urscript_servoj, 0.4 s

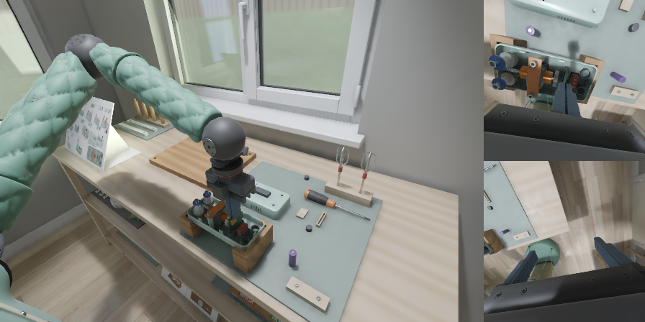R joints -3 118 22 115 -58 93 -148, 564 -478 317, 0 0 -100, 0 -100 0, 110. L joints 122 29 -108 126 111 -73 95, 545 -12 127, 1 -1 -100, 9 -100 1, 1. Torso joints 453. Base. Camera 263 -335 553, 60 59 -54, 67 -74 -7
servoj([-0.0522, 2.0556, 0.3778, 2.0134, -1.0040, 1.6185, -2.5777]) # right
rq_move(0) # right
servoj([2.1273, 0.5041, -1.8934, 2.1959, 1.9393, -1.2656, 1.6513]) # left
rq_move(252) # left
set_torso([0.453])
set_base([0.000, 0.000, 0.0000])

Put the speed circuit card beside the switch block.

servoj([2.1165, 0.5001, -1.9008, 2.1997, 1.9221, -1.2562, 1.6595]) # left
rq_move(255) # left
set_base([0.000, 0.000, -0.0002])
